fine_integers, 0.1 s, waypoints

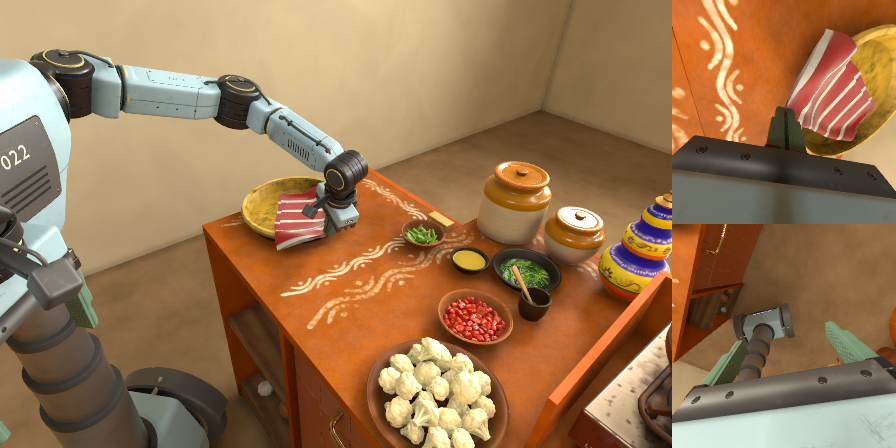R 331 -264 1148, 0 0 -100, 0 -100 0, 110. L 480 374 851, -22 26 -94, -59 73 34, 2. Camera 631 -466 1486, -13 80 -59, 99 16 0
33061,-26390,114811,31415,-7,3,11000,48001,37351,85145,9902,-28107,-4925,220

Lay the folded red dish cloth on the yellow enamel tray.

33083,-26387,114827,31416,-5,1,11000,47972,37272,85152,9889,-28087,-4893,0
